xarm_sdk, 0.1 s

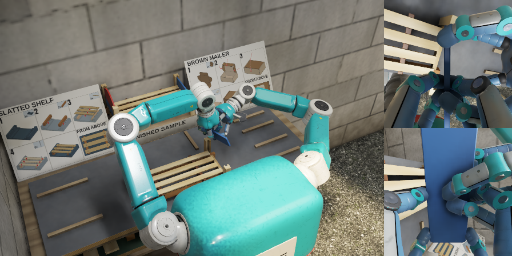R 399 -73 244, -27 92 -29, 75 39 53, 62, tips 0 -38 123, 39 0 123, 0 38 123, -38 0 123. L 373 -73 256, 14 -26 -96, 86 -45 24, 6, tips 0 9 122, 11 0 122, 0 -11 122, -9 0 123. Base. Camera -638 501 1293, 68 -33 -66, -45 -89 -2
right.set_servo_cartesian([399.2, -72.9, 244.1, 118.4, -52.6, 173.4])
right.set_gripper_position(421)
right.move_thumb(0.0, -37.7, 122.6)
right.move_index(38.9, 0.0, 122.9)
right.move_middle(0.0, 38.2, 122.7)
right.move_ring(-38.2, 0.0, 122.7)
left.set_servo_cartesian([372.9, -73.5, 255.7, 165.8, 9.2, 60.3])
left.set_gripper_position(39)
left.move_thumb(0.0, 8.6, 122.3)
left.move_index(10.6, 0.0, 122.1)
left.move_middle(0.0, -10.6, 122.2)
left.move_ring(-8.8, 0.0, 122.7)
base.move(0.0, 0.0, 0.0)

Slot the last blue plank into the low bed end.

right.set_servo_cartesian([399.3, -73.4, 243.9, 118.4, -52.6, 173.5])
right.set_gripper_position(466)
right.move_thumb(0.0, -41.9, 122.8)
right.move_index(42.9, 0.0, 123.0)
right.move_middle(0.0, 41.9, 123.0)
right.move_ring(-41.8, 0.0, 123.0)
left.set_servo_cartesian([372.7, -73.4, 256.0, 165.8, 9.2, 60.3])
left.set_gripper_position(0)
left.move_thumb(0.0, -4.7, 114.1)
left.move_index(-9.5, 0.0, 109.1)
left.move_middle(0.0, 8.5, 109.2)
left.move_ring(13.3, 0.0, 107.6)
